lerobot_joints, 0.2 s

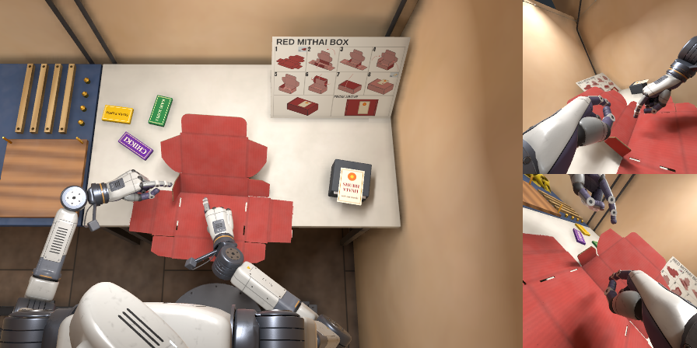R joints -6 26 -50 113 -32 -49 55, 396 -49 858, 32 7 -95, 91 26 32, 0, tips 33 78 95, 29 110 121, 5 40 64, -10 37 58, -22 38 54. L joints 1 29 -11 98 94 -61 -57, 449 124 944, 0 -59 -81, -50 70 -51, 0, tips 32 -78 95, 28 -110 121, 6 -40 64, -10 -38 59, -22 -38 55. Torso joints 846. Base. Camera 131 -194 2188, 29 0 -96, 0 -100 0
{"right_j1.pos": -6.0, "right_j2.pos": 25.8, "right_j3.pos": -49.9, "right_j4.pos": 113.0, "right_j5.pos": -31.9, "right_j6.pos": -49.0, "right_j7.pos": 54.6, "right_grip.pos": 0, "right_thumb_x.pos": 33.0, "right_thumb_y.pos": 78.0, "right_thumb_z.pos": 94.8, "right_index_x.pos": 28.6, "right_index_y.pos": 110.1, "right_index_z.pos": 121.3, "right_middle_x.pos": 5.4, "right_middle_y.pos": 40.0, "right_middle_z.pos": 64.0, "right_ring_x.pos": -9.8, "right_ring_y.pos": 37.3, "right_ring_z.pos": 58.5, "right_little_x.pos": -22.2, "right_little_y.pos": 37.9, "right_little_z.pos": 54.4, "left_j1.pos": 1.2, "left_j2.pos": 28.6, "left_j3.pos": -11.3, "left_j4.pos": 97.7, "left_j5.pos": 94.0, "left_j6.pos": -60.9, "left_j7.pos": -56.8, "left_grip.pos": 0, "left_thumb_x.pos": 32.1, "left_thumb_y.pos": -77.9, "left_thumb_z.pos": 94.6, "left_index_x.pos": 28.4, "left_index_y.pos": -110.0, "left_index_z.pos": 120.9, "left_middle_x.pos": 5.7, "left_middle_y.pos": -40.5, "left_middle_z.pos": 64.3, "left_ring_x.pos": -9.8, "left_ring_y.pos": -37.8, "left_ring_z.pos": 58.6, "left_little_x.pos": -22.2, "left_little_y.pos": -37.9, "left_little_z.pos": 54.7, "t1.pos": 846.0, "forward.pos": 0.0, "left.pos": 0.0, "turn_left.pos": 0.0}

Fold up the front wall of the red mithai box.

{"right_j1.pos": -6.0, "right_j2.pos": 25.8, "right_j3.pos": -49.9, "right_j4.pos": 113.0, "right_j5.pos": -31.9, "right_j6.pos": -49.0, "right_j7.pos": 54.6, "right_grip.pos": 0, "right_thumb_x.pos": 33.1, "right_thumb_y.pos": 78.1, "right_thumb_z.pos": 94.7, "right_index_x.pos": 28.6, "right_index_y.pos": 110.0, "right_index_z.pos": 121.3, "right_middle_x.pos": 5.3, "right_middle_y.pos": 40.0, "right_middle_z.pos": 63.9, "right_ring_x.pos": -9.8, "right_ring_y.pos": 37.4, "right_ring_z.pos": 58.4, "right_little_x.pos": -21.8, "right_little_y.pos": 37.5, "right_little_z.pos": 54.0, "left_j1.pos": 1.1, "left_j2.pos": 28.5, "left_j3.pos": -11.3, "left_j4.pos": 97.7, "left_j5.pos": 94.0, "left_j6.pos": -60.9, "left_j7.pos": -56.9, "left_grip.pos": 0, "left_thumb_x.pos": 32.0, "left_thumb_y.pos": -77.9, "left_thumb_z.pos": 94.6, "left_index_x.pos": 28.4, "left_index_y.pos": -110.1, "left_index_z.pos": 120.9, "left_middle_x.pos": 5.7, "left_middle_y.pos": -40.1, "left_middle_z.pos": 64.4, "left_ring_x.pos": -9.9, "left_ring_y.pos": -37.8, "left_ring_z.pos": 58.5, "left_little_x.pos": -22.0, "left_little_y.pos": -37.1, "left_little_z.pos": 54.8, "t1.pos": 845.9, "forward.pos": 0.0, "left.pos": 0.0, "turn_left.pos": 0.1}
